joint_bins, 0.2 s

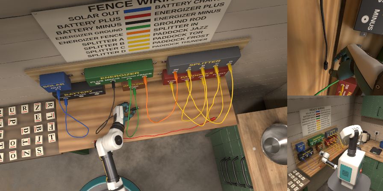R joints 10 2 93 -38 -48 -24, 536 -362 36, 24 -80 -55, 96 27 2, 14, tips 15 26 125, 15 67 125, 7 44 75, -10 40 66, -21 39 59. Torso joints 428. Base. Camera 244 -340 1293, 26 -8 -96, -29 -96 0

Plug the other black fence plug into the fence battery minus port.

128 129 127 129 127 126 38 128 128 128 128 128 128 128 128 128 128 128 128 128 128 128 128 128 128 128
